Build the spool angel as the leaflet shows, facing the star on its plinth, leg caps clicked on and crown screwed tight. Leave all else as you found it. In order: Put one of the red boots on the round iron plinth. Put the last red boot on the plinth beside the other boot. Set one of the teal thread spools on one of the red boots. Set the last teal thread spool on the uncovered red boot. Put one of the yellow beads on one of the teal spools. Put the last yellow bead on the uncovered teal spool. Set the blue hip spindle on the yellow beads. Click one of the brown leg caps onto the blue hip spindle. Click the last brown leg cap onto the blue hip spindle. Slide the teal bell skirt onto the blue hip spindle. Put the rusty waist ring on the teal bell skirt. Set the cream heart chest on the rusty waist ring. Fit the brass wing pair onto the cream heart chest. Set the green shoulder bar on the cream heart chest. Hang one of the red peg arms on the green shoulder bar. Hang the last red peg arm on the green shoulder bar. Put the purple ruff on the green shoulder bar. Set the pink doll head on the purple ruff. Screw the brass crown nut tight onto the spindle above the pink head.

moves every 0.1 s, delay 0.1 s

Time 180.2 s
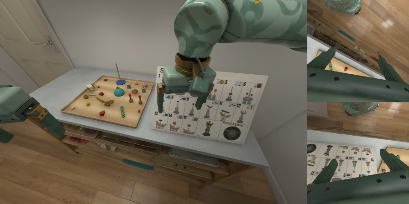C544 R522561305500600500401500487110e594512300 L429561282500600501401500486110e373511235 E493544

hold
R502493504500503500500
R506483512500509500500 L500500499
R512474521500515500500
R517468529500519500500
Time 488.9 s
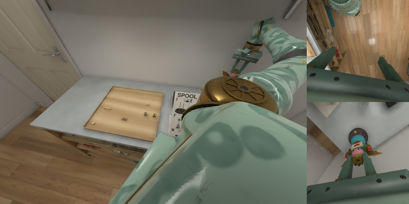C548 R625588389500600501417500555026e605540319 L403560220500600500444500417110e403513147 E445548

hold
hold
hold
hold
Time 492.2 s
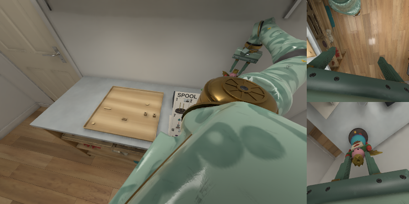C548 R625588389500600500419500558037e605539319 L403560220500600500444500417110e403513147 E445548

hold
hold
R500499500500502500500
R500499500500510500500e500504502
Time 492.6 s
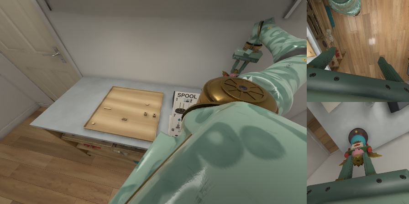C548 R625588389500600501412500547025e605539319 L403560220500600500444500417110e403513147 E445548

R500500500500516500500
R500500500500513500500
hold
hold
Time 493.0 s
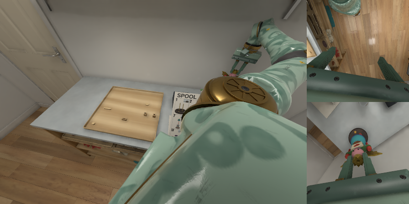C548 R625589389500600500420500560025e605541319 L403561220500600500444500417110e403514147 E445548

R500499500500500500512
hold
hold
R500500499500493500500
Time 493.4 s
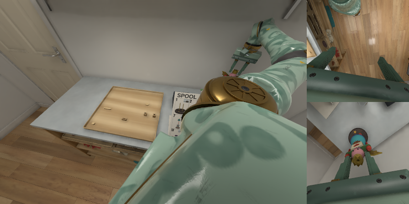C548 R625588389500600500421500561037e605541319 L403561220500600500444500417110e403514147 E445548

R500500499500482500463
R501500500500481500500
hold
hold
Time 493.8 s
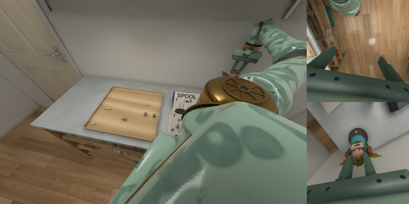C548 R625588389500600501411500546025e605540319 L403561220500600500444500417110e403514147 E445548

hold
R500500500500506499500
R500500500500514499500
R500500499500515500500
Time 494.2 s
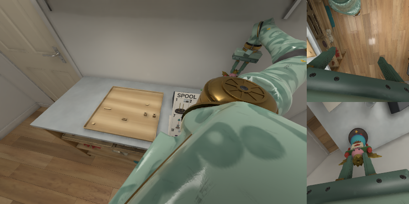C548 R625588389500600501412500547025e605540319 L403561220500600500444500417110e403514147 E445548

hold
hold
R500500500500500500512
hold
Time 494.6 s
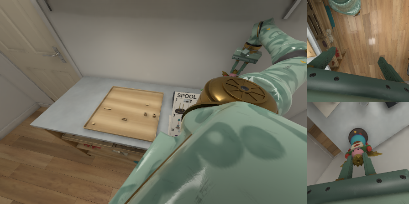C548 R625588389500600501419500558025e605540319 L403561220500600500444500417110e403514147 E445548

hold
R500499500499493500500
R500499500499482500463
R500499500500481500500
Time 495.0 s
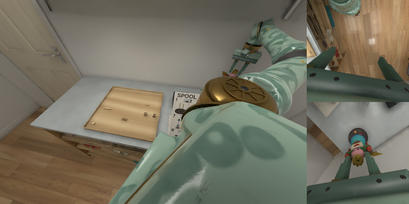C548 R625588389500600500417500555037e604540319 L403561220500600500444500417110e403514147 E445548

R500500499500489500500
hold
R500500500500500500500
R500500500500513500500e499507500
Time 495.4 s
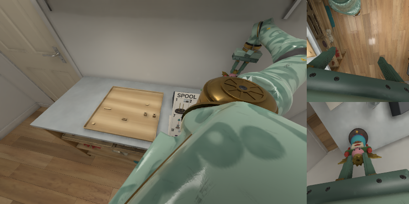C548 R625588389500600500408500540025e605539319 L403561220500600500444500417110e403514147 E445548

R500500500500531500500
R500500500500532499500
R500500500500518499500
hold
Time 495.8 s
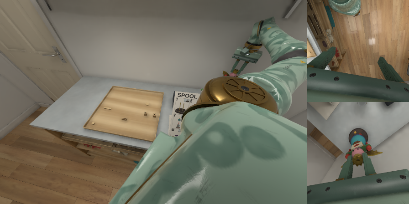C548 R625588389500600500425500566025e605540320 L403560220500600500444500417110e403513147 E445548

hold
R501500500500500500512
hold
hold
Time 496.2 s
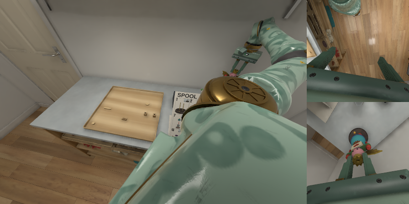C548 R625588389500600500428500569027e605540320 L403560220500600500444500417110e403513147 E445548

hold
hold
R500499500500493500500
R500500500500482500463
R500500499500481500500
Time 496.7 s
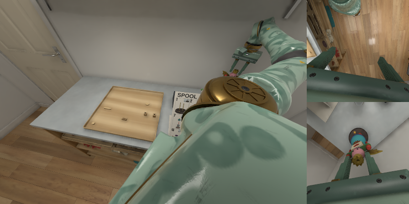C548 R625588389500600500425500567037e604540320 L403560220500600500444500417110e403513147 E445548

R500500499500489500500
hold
hold
hold
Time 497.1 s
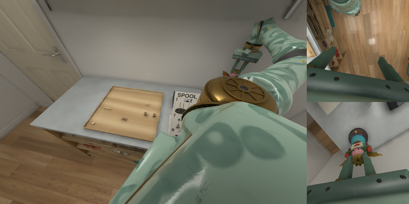C548 R625588389500600500415500552025e605540319 L403560220500600500444500417110e403513147 E445548

hold
hold
R500499500500500500512
hold
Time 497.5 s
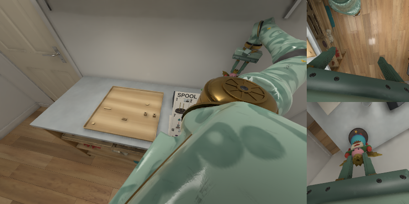C548 R625588389500600500415500553025e605540319 L403560220500600500444500417110e403513147 E445548

hold
hold
hold
hold
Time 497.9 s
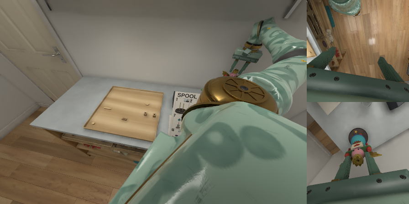C548 R625588389500600500415500553037e605539319 L403560220500600500444500417110e403513147 E445548

R500500499500500500463
hold
hold
hold
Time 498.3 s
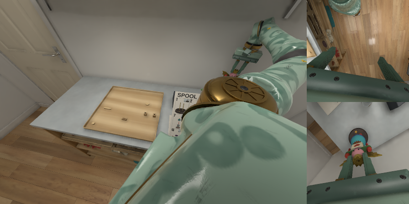C548 R625588389500600500415500552025e605539319 L403560220500600500444500417110e403513147 E445548

R500500500500502500500
R500500500500508500500
R500500500500513500500
R500500500500510500500
hold
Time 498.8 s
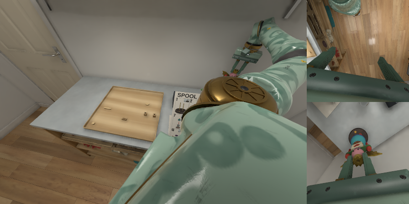C548 R625588389500600500420500561025e605540319 L403560220500600500444500417110e403513147 E445548

R500500500500501500500
hold
R500500500500500500512
hold
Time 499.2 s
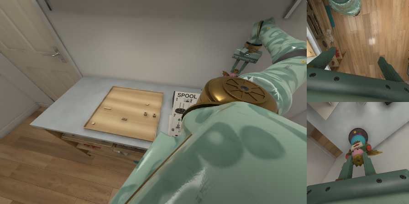C548 R625588389500600500423500564025e605540319 L403560220500600500444500417110e403513147 E445548

hold
hold
R500499499500498500500
R500499499500488500500
R501500500500481500463
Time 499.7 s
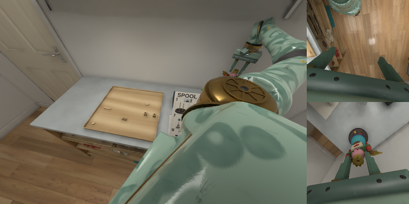C548 R625588389500600500421500562037e605540319 L403560220500600500444500417110e403513147 E445548

R501500500500485500500
hold
hold
R500500500500502500500
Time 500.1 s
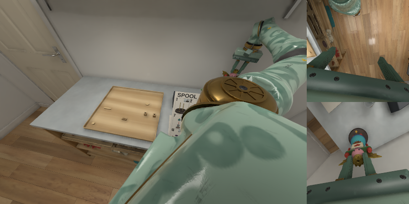C548 R625588389500600500412500547026e605539319 L403560220500600500444500417110e403513147 E445548

R500500500500510500500
R500500500500516500500
R500500500500512500500
R500500500500505500500
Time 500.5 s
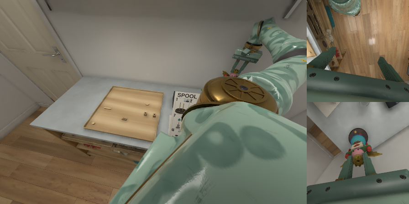C548 R625588389500600500420500560026e605539319 L403560220500600500444500417110e403513147 E445548

hold
hold
R500500500500500500512
hold
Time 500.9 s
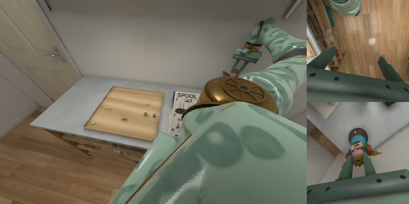C548 R625588389500600500421500561026e605539319 L403560220500600500444500417110e403513147 E445548

hold
hold
R500499499500497500500
R500499499500488500500
R500500500500481500463e500502499
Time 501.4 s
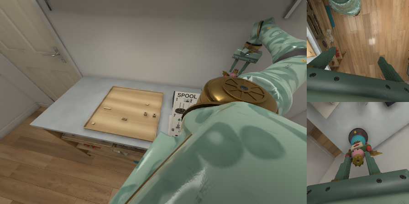C548 R625588389500600500420500560038e605539319 L403560220500600500444500417110e403513147 E445548

R501500500500485500500
hold
R500500500
R500500500500502500500
